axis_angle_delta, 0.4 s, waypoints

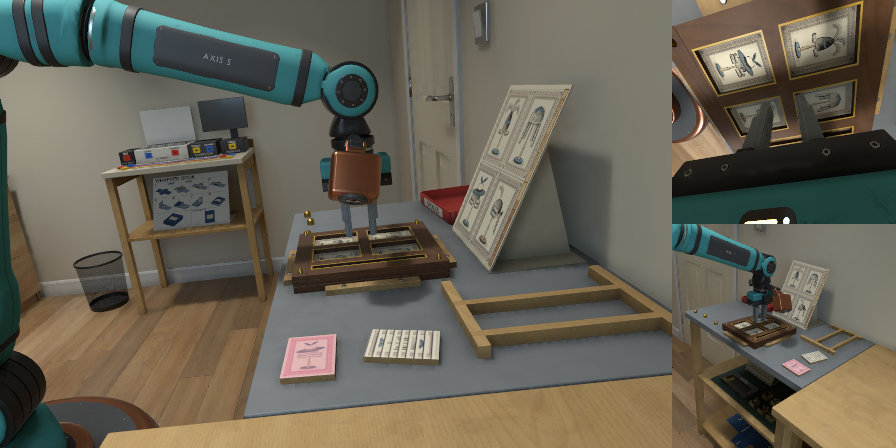R 716 160 60, 0 0 -100, 99 15 0, 29. Camera 801 -584 293, -16 95 -28, 99 13 -11

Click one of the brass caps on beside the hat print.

position: -7.7 13.4 0.7
